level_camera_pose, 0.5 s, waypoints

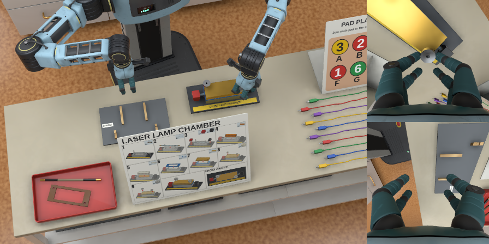R -220 1688 868, 0 100 0, 16 0 -99, 70, tips 19 -43 131, 19 43 131, -19 43 131, -19 -43 131. L 203 1735 849, 0 100 0, 66 0 75, 24, tips 18 20 131, 19 -20 132, -19 -20 131, -19 20 131. Base. Camera 2625, -1 92 39, 100 1 0
R445922467500600500516500401070t500500500i500500500m500500500r500500500 L551934462500600500566500575024t500500500i500500500m500500500r500500500 B500500500

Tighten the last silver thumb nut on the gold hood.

R445922467500600499516499401069r500499500 L550934462500600500583500556004t501464477i500551458m500549462r500452462 B501499501
